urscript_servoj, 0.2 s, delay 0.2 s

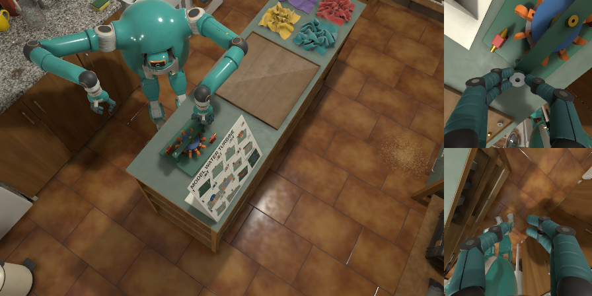R joints 119 98 -86 123 -69 89 -30, 387 -312 175, 1 0 -100, -18 -98 0, 28, tips 0 -23 145, 12 22 147, -12 22 147. L joints 115 54 -85 84 -75 86 -51, 549 134 125, 0 0 -100, -26 -97 0, 17, tips 0 19 145, 12 -14 146, -12 -16 146. Torso joints 441. Base. Camera 1327 -32 1520, -40 14 -91, 28 96 2
servoj([2.0760, 1.7072, -1.4955, 2.1389, -1.2094, 1.5589, -0.5234]) # right
rq_move(198) # right
set_thumb([0.000, -0.023, 0.145]) # right
set_index([0.012, 0.022, 0.147]) # right
set_middle([-0.012, 0.022, 0.147]) # right
servoj([2.0009, 0.9341, -1.4849, 1.4683, -1.3151, 1.5070, -0.8868]) # left
rq_move(221) # left
set_thumb([0.000, 0.019, 0.145]) # left
set_index([0.012, -0.014, 0.146]) # left
set_middle([-0.012, -0.016, 0.146]) # left
set_torso([0.441])
set_base([0.000, 0.000, 0.0000])

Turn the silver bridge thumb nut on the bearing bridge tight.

servoj([2.0773, 1.7083, -1.4946, 2.1409, -1.2088, 1.5597, -0.5219]) # right
rq_move(197) # right
set_index([0.012, 0.023, 0.147]) # right
servoj([1.9958, 0.9381, -1.4733, 1.4745, -1.3211, 1.5148, -1.2562]) # left
rq_move(251) # left
set_thumb([0.000, -0.005, 0.133]) # left
set_index([0.012, 0.004, 0.138]) # left
set_middle([-0.012, 0.003, 0.138]) # left
set_base([0.000, 0.000, 0.0001])
